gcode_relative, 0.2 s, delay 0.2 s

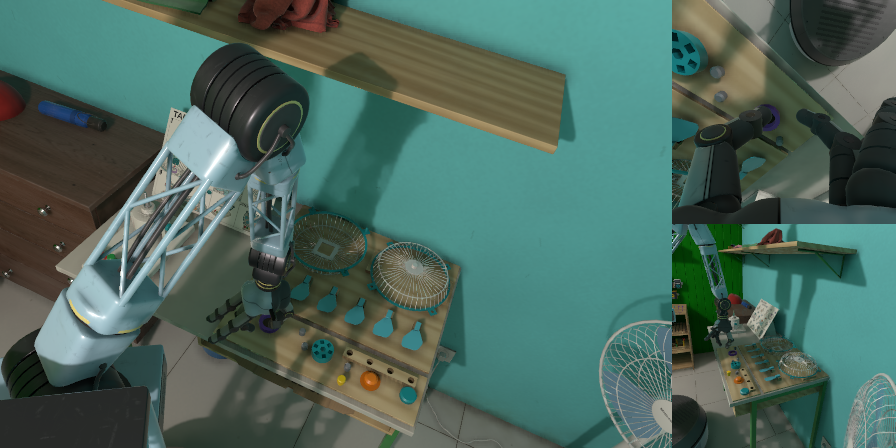R 342 -322 93, 0 5 -100, -10 99 5, 33, tips 0 -29 176, 30 124 158, 0 27 178, -30 122 160. Camera -314 -244 1151, 67 -22 -71, -18 -97 14

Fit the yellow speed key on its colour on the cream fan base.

G91 G1 X-30.2 Y-43.3 Z-1.0 A-0.2 B0.0 C-7.9 S33.3
